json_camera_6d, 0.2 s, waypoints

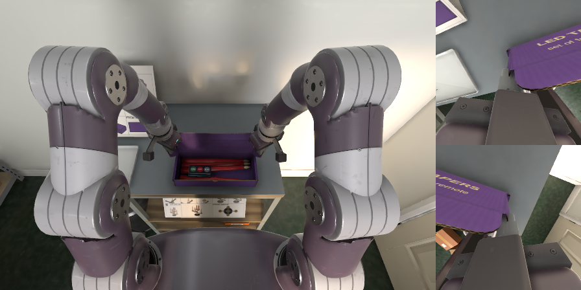R 151 15 756, 0 42 91, 88 -43 20, 2. L -167 13 758, 0 42 91, 87 45 -21, 2. Base. Head 0 55. Camera 773, 0 -57 -82
{"right": {"position": [0.151, 0.015, 0.756], "rotation": [-0.480, -0.795, 0.371, 0.877, -0.435, 0.202], "gripper": 0.002}, "left": {"position": [-0.167, 0.013, 0.758], "rotation": [0.498, -0.786, 0.368, 0.867, 0.451, -0.210], "gripper": 0.002}, "base": [0.000, 0.000, 0.000], "head": [0.001, 0.960]}

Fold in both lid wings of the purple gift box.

{"right": {"position": [0.140, 0.019, 0.757], "rotation": [-0.154, -0.892, 0.426, 0.988, -0.137, 0.069], "gripper": 0.000}, "left": {"position": [-0.157, 0.017, 0.758], "rotation": [0.174, -0.887, 0.428, 0.985, 0.156, -0.079], "gripper": 0.000}, "base": [0.000, 0.000, 0.000], "head": [0.001, 0.962]}
